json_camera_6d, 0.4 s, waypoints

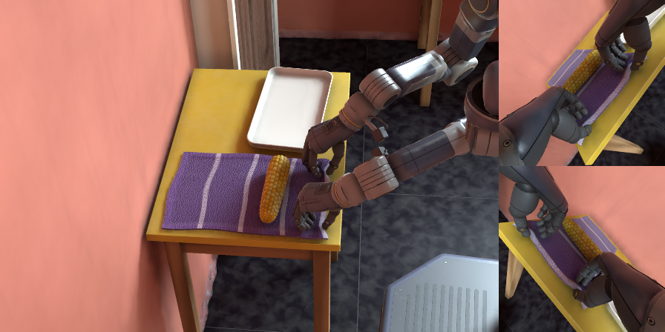R 166 11 1765, -2 73 69, -98 12 -16, 13, tips 14 30 125, 21 58 126, 4 58 126, -13 56 122, -27 60 110. L 144 115 1660, -1 69 72, 88 35 -32, 18, tips 14 -26 125, 21 -59 126, 4 -58 126, -12 -57 122, -28 -60 109. Base. Camera 2008, -7 -71 -70
{"right": {"position": [0.166, 0.011, 1.765], "rotation": [0.198, 0.676, -0.710, -0.980, 0.124, -0.156], "gripper": 0.013, "thumb": [0.014, 0.030, 0.125], "index": [0.021, 0.058, 0.126], "middle": [0.004, 0.058, 0.126], "ring": [-0.013, 0.056, 0.122], "little": [-0.027, 0.060, 0.110]}, "left": {"position": [0.144, 0.115, 1.660], "rotation": [0.479, -0.631, 0.609, 0.878, 0.354, -0.324], "gripper": 0.018, "thumb": [0.014, -0.026, 0.125], "index": [0.021, -0.059, 0.126], "middle": [0.004, -0.058, 0.126], "ring": [-0.012, -0.057, 0.122], "little": [-0.028, -0.060, 0.109]}, "base": [0.000, 0.000, 0.000]}

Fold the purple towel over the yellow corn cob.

{"right": {"position": [0.159, 0.014, 1.769], "rotation": [0.195, 0.678, -0.709, -0.980, 0.120, -0.156], "gripper": 0.000, "thumb": [0.015, 0.040, 0.124], "index": [0.021, 0.048, 0.125], "middle": [0.004, 0.048, 0.125], "ring": [-0.013, 0.048, 0.122], "little": [-0.027, 0.050, 0.110]}, "left": {"position": [0.139, 0.117, 1.666], "rotation": [0.480, -0.631, 0.609, 0.877, 0.358, -0.321], "gripper": 0.000, "thumb": [0.015, -0.039, 0.124], "index": [0.021, -0.050, 0.125], "middle": [0.004, -0.049, 0.125], "ring": [-0.012, -0.048, 0.122], "little": [-0.028, -0.052, 0.109]}, "base": [0.000, 0.000, 0.000]}
